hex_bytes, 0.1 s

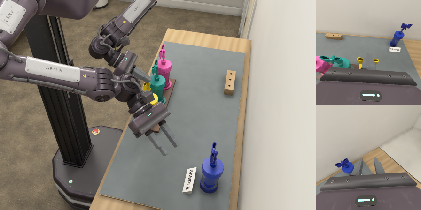R 37 722 552, 59 53 -60, -71 0 -70, 33. L -35 778 912, 82 53 -21, -25 0 -97, 0. Base. Camera 1823, 0 71 71, 100 -1 0

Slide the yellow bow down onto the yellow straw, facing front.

800800800800800800B2A7D17FC819800800800FE4800800800
